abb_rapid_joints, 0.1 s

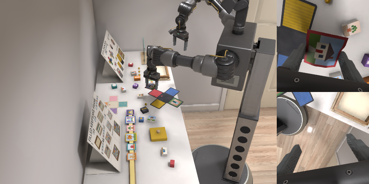R joints 120 39 -116 126 -71 15 113, 439 -265 312, 0 0 -100, 88 -48 0, 95. L joints 85 -7 -113 60 -68 6 59, 560 -2 98, 0 0 -100, 98 -18 0, 67. Torso joints 829. Base. Camera -17 1582 1321, 32 -73 -60, -92 -38 -2
T_ROB_R: MoveAbsJ [120.3,38.6,-116.4,125.7,-70.9,15.2,112.7], vmax, fine, tool0;
T_ROB_R: g_MoveTo 95.4;
T_ROB_L: MoveAbsJ [84.5,-7.2,-112.9,59.9,-68.0,6.2,58.8], vmax, fine, tool0;
T_ROB_L: g_MoveTo 67.5;
Set_torso [828.8];
Set_base [0.0,0.0,0.0];

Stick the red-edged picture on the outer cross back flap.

T_ROB_R: MoveAbsJ [120.2,38.2,-116.4,125.3,-70.9,15.2,112.7], vmax, fine, tool0;
T_ROB_L: MoveAbsJ [84.5,-7.1,-113.0,59.7,-67.9,6.3,58.6], vmax, fine, tool0;
T_ROB_L: g_MoveTo 67.3;
Set_base [-8.3,0.3,-4.7];
